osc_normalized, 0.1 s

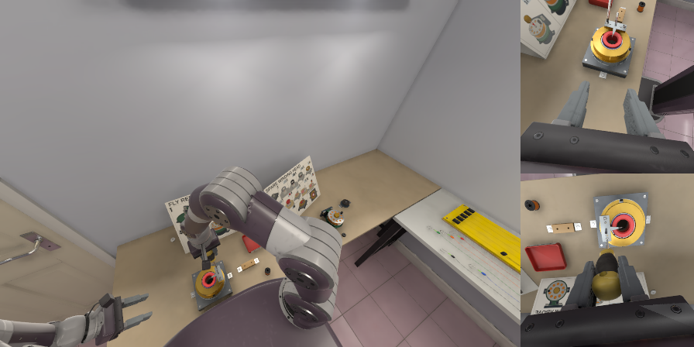R 344 16 256, 1 0 -100, -10 99 0, 32. L 294 262 206, 13 -68 -72, -99 -13 -5, 50. Base. Camera 14 -35 942, 65 -33 -69, -45 -89 0

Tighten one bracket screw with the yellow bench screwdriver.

[0.005, 0.004, 0.000, 0.001, 0.002, -0.343, 0.99, 0.000, 0.000, 0.000, 0.000, 0.000, 0.000, -0.07, 0.000, 0.000, 0.000]
